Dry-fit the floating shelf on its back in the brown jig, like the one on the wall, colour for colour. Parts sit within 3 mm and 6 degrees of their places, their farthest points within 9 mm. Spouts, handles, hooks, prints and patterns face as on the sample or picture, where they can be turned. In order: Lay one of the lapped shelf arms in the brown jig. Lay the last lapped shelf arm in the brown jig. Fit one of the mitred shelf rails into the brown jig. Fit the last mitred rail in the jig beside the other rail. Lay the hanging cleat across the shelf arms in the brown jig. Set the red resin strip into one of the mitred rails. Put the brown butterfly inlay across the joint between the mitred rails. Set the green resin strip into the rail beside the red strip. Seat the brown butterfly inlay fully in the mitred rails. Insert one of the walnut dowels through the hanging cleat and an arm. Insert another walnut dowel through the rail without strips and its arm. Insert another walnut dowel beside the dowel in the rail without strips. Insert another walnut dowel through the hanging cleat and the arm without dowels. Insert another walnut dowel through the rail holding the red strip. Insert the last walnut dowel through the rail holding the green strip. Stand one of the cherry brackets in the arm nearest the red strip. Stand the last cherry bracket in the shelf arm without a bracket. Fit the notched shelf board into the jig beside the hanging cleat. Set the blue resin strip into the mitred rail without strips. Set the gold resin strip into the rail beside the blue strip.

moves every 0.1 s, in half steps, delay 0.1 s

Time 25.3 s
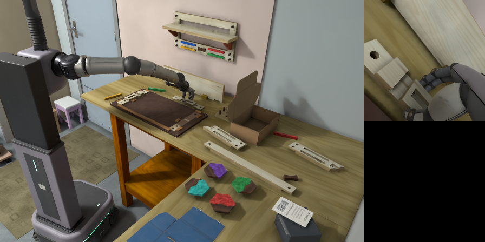C532 R511708646500600500564501577035t513514605i520562605m505562605r492534552e441631591

Rr500500498
Rr500500498
hold
Rr500500498
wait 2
R497478500t501523494r500501498
R496454501
R494418502498504501500
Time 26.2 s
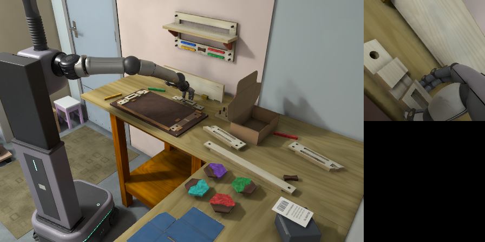C532 R511707645500600500564501577035t513514605i520562605m505561605r492534549e441631591

R485390503495510506500e493440473
R470370509489524515500r500501499e490422485
R452364515480542524500e480404507
R434378525478558528500
R422400538478572528500
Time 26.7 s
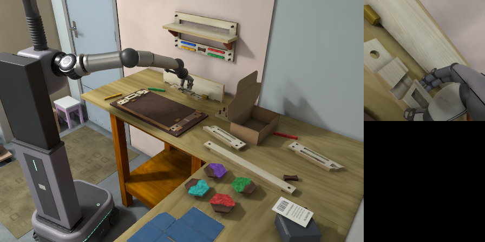C532 R507688647492600495571509570035t513514604i520562606m505562606r492535547e439618588

R411432554482580523500
R404462568486584515500
R400490581490584507500
R402510587494580502500e447456609
R414520579496566498500e453476600
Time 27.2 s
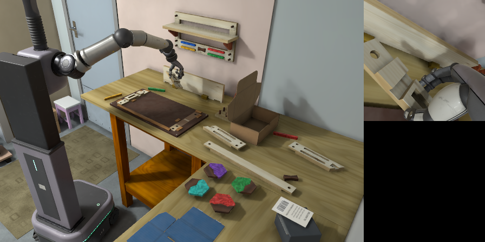C532 R487675660474596494594527519035t513514604i520562606m505562606r492536547e429598607

R433520565498550497500e463492580
R457514540498532497500
hold
hold
hold
